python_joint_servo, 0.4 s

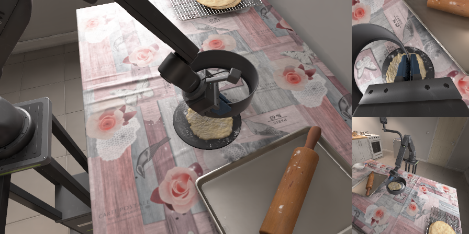R joints -2 42 102 74 -15 122, 527 -45 108, 64 -23 -73, -33 -94 1, 6. Camera 323 -395 637, 12 55 -82, 96 -27 -4
arm.servo_j([-0.027, 0.727, 1.776, 1.286, -0.260, 2.130])
arm.gripper.move(0.006)

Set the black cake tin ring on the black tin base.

arm.servo_j([0.038, 0.680, 1.990, 0.811, -0.348, 2.639])
arm.gripper.move(0.000)
